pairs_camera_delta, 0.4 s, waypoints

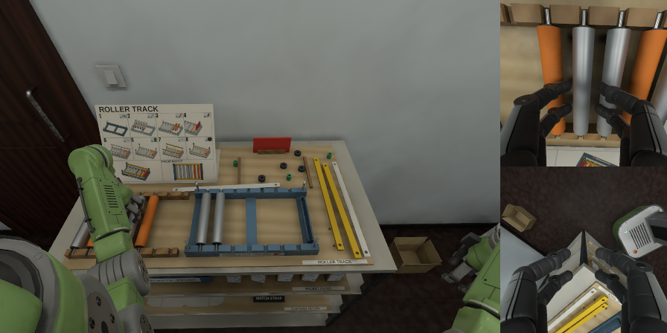R 512 265 604, 0 68 73, -72 51 -48, 34, tips 18 -25 147, 18 24 146, -18 24 146, -18 -24 146. L -399 160 805, 1 68 73, -100 2 -1, 34, tips 18 25 146, 18 -25 147, -18 -25 147, -18 25 147. Base. Head 14 47. Camera 1647, 0 -68 -73

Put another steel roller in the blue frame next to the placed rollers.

R: position x=+0 y=+0 z=+0 rotation rx=+0.1 ry=+0.0 rz=+0.0 thumb thumb_x=+0 thumb_y=+0 thumb_z=+0 index index_x=+0 index_y=+0 index_z=+0 middle middle_x=+0 middle_y=+0 middle_z=+0 ring ring_x=+0 ring_y=+0 ring_z=+0 | L: position x=+4 y=+16 z=+23 rotation rx=+0.5 ry=-0.1 rz=+0.1 grip=+1 thumb thumb_x=+0 thumb_y=+0 thumb_z=+0 index index_x=+0 index_y=+0 index_z=+0 middle middle_x=+0 middle_y=+0 middle_z=+0 ring ring_x=+0 ring_y=+0 ring_z=+0 | base forward=+0 left=+0 turn_left=+0.0
